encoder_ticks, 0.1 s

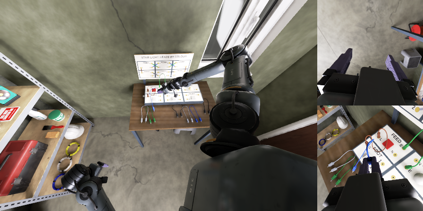R joints 67 97 -117 95 3 1 91, 398 -631 960, 69 -2 -72, -6 -100 -4, 12. L joints 18 -5 -25 90 10 -108 15, 492 63 951, 0 0 -100, 0 -100 0, 94. Torso joints 549. Base. Head -69 57. Camera 185 -65 1668, 20 -50 -84, -93 -36 0
2811,3156,717,3128,2088,2059,3081,12,2249,1994,1763,3069,2167,820,2223,94,549,0,0,2048,1266,2699

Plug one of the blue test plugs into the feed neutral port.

2770,3057,658,2989,2253,2045,3161,0,2249,1993,1764,3068,2167,820,2222,94,549,0,0,2048,1267,2699
